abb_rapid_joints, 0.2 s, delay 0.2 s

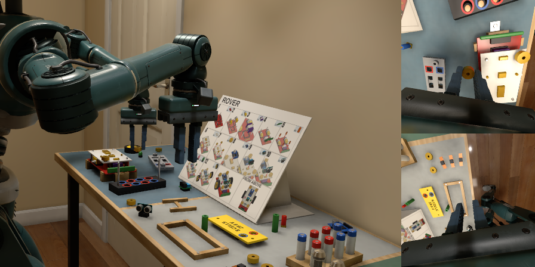R joints 117 102 -103 128 -86 104 -68, 279 -420 221, 0 0 -100, -100 -10 0, 19. L joints 96 45 -112 109 -93 72 134, 427 187 95, 1 0 -100, -94 34 -1, 23. Torso joints 406. Base. Camera -180 -1287 471, 48 85 -20, 87 -48 5
T_ROB_R: MoveAbsJ [117.2,102.1,-103.4,128.1,-86.0,103.6,-68.3], vmax, fine, tool0;
T_ROB_R: g_MoveTo 19.5;
T_ROB_L: MoveAbsJ [95.5,44.9,-111.7,109.3,-92.6,71.7,134.5], vmax, fine, tool0;
T_ROB_L: g_MoveTo 23.2;
Set_torso [406.2];
Set_base [0.0,0.0,0.0];

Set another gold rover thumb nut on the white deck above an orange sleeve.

T_ROB_R: MoveAbsJ [117.2,102.0,-103.3,128.1,-85.9,103.7,-68.3], vmax, fine, tool0;
T_ROB_L: MoveAbsJ [96.3,45.5,-112.7,117.2,-94.1,71.8,163.7], vmax, fine, tool0;
T_ROB_L: g_MoveTo 0.0;
Set_torso [405.3];
Set_base [0.1,0.0,0.0];
